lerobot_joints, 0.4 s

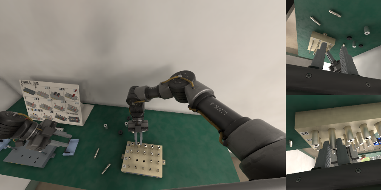R joints 79 -6 -118 70 -69 39 -12, 362 -1 88, -65 3 -76, -4 -100 0, 15. L joints 90 81 -106 128 -52 15 -133, 350 330 211, 0 -57 -82, 100 0 0, 30. Torso joints 850. Base. Camera 130 -6 726, 68 -5 -73, -8 -100 0
{"right_j1.pos": 79.4, "right_j2.pos": -6.2, "right_j3.pos": -117.6, "right_j4.pos": 70.4, "right_j5.pos": -69.2, "right_j6.pos": 38.9, "right_j7.pos": -11.6, "right_grip.pos": 13, "left_j1.pos": 89.9, "left_j2.pos": 80.5, "left_j3.pos": -105.8, "left_j4.pos": 127.6, "left_j5.pos": -52.0, "left_j6.pos": 14.6, "left_j7.pos": -132.6, "left_grip.pos": 27, "t1.pos": 850.4, "forward.pos": 0.0, "left.pos": 0.0, "turn_left.pos": 0.0}

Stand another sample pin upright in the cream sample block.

{"right_j1.pos": 78.4, "right_j2.pos": -6.8, "right_j3.pos": -118.6, "right_j4.pos": 68.7, "right_j5.pos": -68.7, "right_j6.pos": 38.9, "right_j7.pos": -12.5, "right_grip.pos": 0, "left_j1.pos": 89.9, "left_j2.pos": 80.5, "left_j3.pos": -105.8, "left_j4.pos": 127.6, "left_j5.pos": -52.0, "left_j6.pos": 14.6, "left_j7.pos": -132.6, "left_grip.pos": 27, "t1.pos": 850.4, "forward.pos": 0.1, "left.pos": 0.0, "turn_left.pos": 0.0}
